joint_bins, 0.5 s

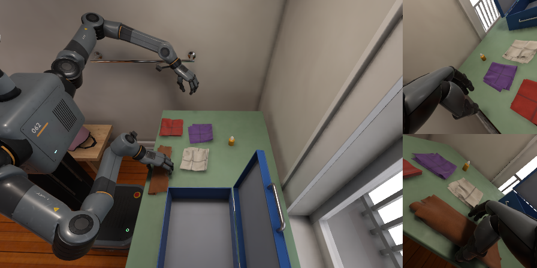R joints 62 39 -96 124 20 -86 109, 431 26 27, 0 0 -100, 100 2 0, 86, tips 17 -5 123, 28 98 125, 6 98 125, -17 98 121. L joints 61 107 -81 98 -54 34 148, 537 408 182, 2 0 -100, -94 35 -2, 30, tips 17 -24 123, 26 -70 125, 6 -70 125, -15 -70 121. Torso joints 622. Base. Camera 665 -450 825, -5 65 -76, 100 5 -2

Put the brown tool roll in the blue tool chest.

127 127 127 127 126 129 128 229 128 128 128 128 128 128 128 128 128 128 128 128 127 131 128 129 129 127 130 81 128 128 128 128 128 128 128 128 128 128 128 128 128 128 128 128
